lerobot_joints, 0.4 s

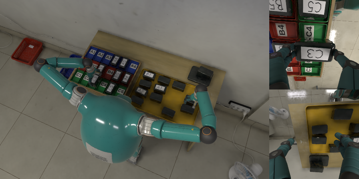R joints 34 110 -29 117 104 -75 -63, 348 -443 213, 1 -1 -100, 0 100 -1, 111, tips 0 -65 145, 12 64 146, -12 64 146. L joints 63 100 -68 138 -95 68 -123, 295 330 130, 0 -1 -100, -100 0 0, 94, tips 0 57 146, 12 -54 147, -12 -54 147. Torso joints 467. Base. Camera -326 -394 1753, 36 22 -90, 40 -91 -6
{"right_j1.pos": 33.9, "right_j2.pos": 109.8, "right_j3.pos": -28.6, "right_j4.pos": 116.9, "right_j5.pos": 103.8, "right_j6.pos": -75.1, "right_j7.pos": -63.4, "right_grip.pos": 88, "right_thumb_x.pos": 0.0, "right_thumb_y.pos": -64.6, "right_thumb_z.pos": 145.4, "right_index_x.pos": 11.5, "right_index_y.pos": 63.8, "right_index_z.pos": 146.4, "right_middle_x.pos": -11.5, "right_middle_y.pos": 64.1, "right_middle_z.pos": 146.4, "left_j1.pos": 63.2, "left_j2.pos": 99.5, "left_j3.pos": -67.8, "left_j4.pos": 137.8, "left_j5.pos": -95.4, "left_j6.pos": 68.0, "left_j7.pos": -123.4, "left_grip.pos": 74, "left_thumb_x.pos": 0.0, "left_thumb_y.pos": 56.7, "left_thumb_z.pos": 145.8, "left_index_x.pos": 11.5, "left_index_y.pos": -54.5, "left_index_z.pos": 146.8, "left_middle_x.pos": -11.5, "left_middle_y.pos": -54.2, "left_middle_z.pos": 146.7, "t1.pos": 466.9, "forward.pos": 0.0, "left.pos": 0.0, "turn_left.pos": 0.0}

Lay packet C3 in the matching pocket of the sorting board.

{"right_j1.pos": 33.7, "right_j2.pos": 110.1, "right_j3.pos": -28.7, "right_j4.pos": 116.9, "right_j5.pos": 104.0, "right_j6.pos": -74.7, "right_j7.pos": -63.7, "right_grip.pos": 88, "right_thumb_x.pos": 0.0, "right_thumb_y.pos": -65.0, "right_thumb_z.pos": 145.5, "right_index_x.pos": 11.5, "right_index_y.pos": 63.8, "right_index_z.pos": 146.3, "right_middle_x.pos": -11.5, "right_middle_y.pos": 64.5, "right_middle_z.pos": 146.2, "left_j1.pos": 63.3, "left_j2.pos": 99.5, "left_j3.pos": -67.8, "left_j4.pos": 138.0, "left_j5.pos": -95.4, "left_j6.pos": 68.2, "left_j7.pos": -123.1, "left_grip.pos": 63, "left_thumb_x.pos": 0.0, "left_thumb_y.pos": 42.5, "left_thumb_z.pos": 146.2, "left_index_x.pos": 11.5, "left_index_y.pos": -44.6, "left_index_z.pos": 147.0, "left_middle_x.pos": -11.5, "left_middle_y.pos": -41.6, "left_middle_z.pos": 146.9, "t1.pos": 467.0, "forward.pos": 0.7, "left.pos": 35.5, "turn_left.pos": 0.0}
